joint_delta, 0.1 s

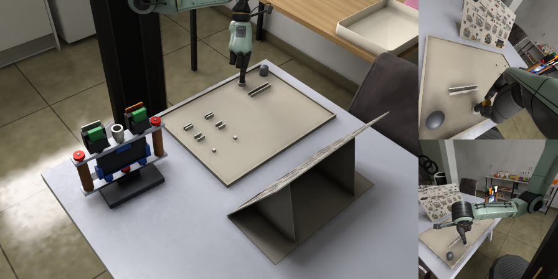R joints -92 8 89 -34 -102 94, 178 439 847, -5 1 -100, 99 -14 -5, 6, tips 20 38 149, 21 72 150, 8 52 80, -13 49 71. Torso joints 760. Base. Camera 1455 265 1778, -70 3 -71, 4 100 1

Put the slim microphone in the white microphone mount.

R503498540495471475494t500506498i500495499m500501498r500500499 B500500500
